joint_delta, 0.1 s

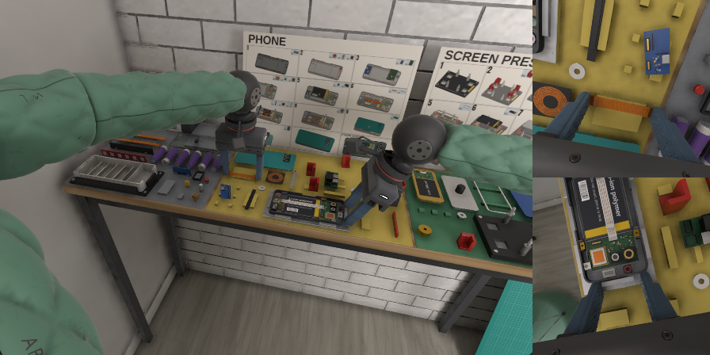R joints 94 8 -87 91 97 -71 -9, 712 290 19, -1 39 -92, 100 3 0, 46. L joints -43 122 33 93 113 -75 21, 780 558 20, 0 0 -100, -2 100 0, 75. Torso joints 443. Camera 190 362 488, 77 17 -62, 24 -97 3

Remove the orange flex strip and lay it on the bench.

R492493503499492522505499 L502500501500502498500506
